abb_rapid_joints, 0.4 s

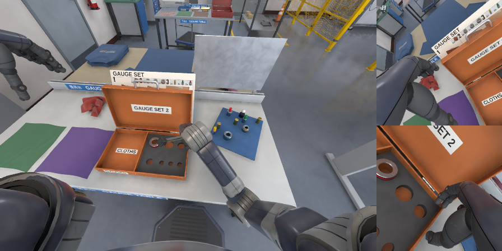R joints -22 24 -25 108 -8 -98 28, 414 49 90, 0 0 -100, 96 29 0, 55, tips 15 12 124, 24 81 126, 6 82 125, -10 40 66, -22 40 59. L joints 89 99 -38 98 99 -104 15, 368 400 413, 0 0 -100, -100 0 0, 96, tips 15 12 123, 21 -106 124, 4 -106 125, -13 -107 122, -28 -104 102. Torso joints 551. Base. Head 5 52. Camera 107 9 606, 61 5 -79, 9 -100 0
T_ROB_R: MoveAbsJ [-22.3,24.3,-24.9,108.1,-8.3,-98.1,27.6], vmax, fine, tool0;
T_ROB_R: g_MoveTo 54.9;
T_ROB_R: Set_thumb [15.0,11.9,124.4];
T_ROB_R: Set_index [23.9,81.5,125.5];
T_ROB_R: Set_middle [5.9,82.0,124.9];
T_ROB_R: Set_ring [-10.0,40.3,65.6];
T_ROB_R: Set_little [-21.9,39.5,58.9];
T_ROB_L: MoveAbsJ [89.2,98.6,-38.1,97.6,98.6,-103.5,15.3], vmax, fine, tool0;
T_ROB_L: g_MoveTo 96.0;
T_ROB_L: Set_thumb [15.1,12.1,123.1];
T_ROB_L: Set_index [21.1,-105.7,124.2];
T_ROB_L: Set_middle [4.0,-106.2,125.3];
T_ROB_L: Set_ring [-12.5,-106.9,121.6];
T_ROB_L: Set_little [-28.1,-104.4,102.2];
Set_torso [551.5];
Set_base [0.0,0.0,0.0];
Set_head [5.0,52.0];

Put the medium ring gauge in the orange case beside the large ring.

T_ROB_R: MoveAbsJ [-12.9,18.6,-20.2,115.4,-6.6,-98.3,18.1], vmax, fine, tool0;
T_ROB_R: g_MoveTo 54.6;
T_ROB_R: Set_thumb [15.0,11.7,124.3];
T_ROB_R: Set_index [23.9,81.7,125.5];
T_ROB_R: Set_middle [5.9,82.4,124.8];
T_ROB_R: Set_ring [-10.0,40.4,65.8];
T_ROB_R: Set_little [-21.7,39.7,59.1];
T_ROB_L: MoveAbsJ [89.2,98.6,-38.1,97.6,98.5,-103.5,15.3], vmax, fine, tool0;
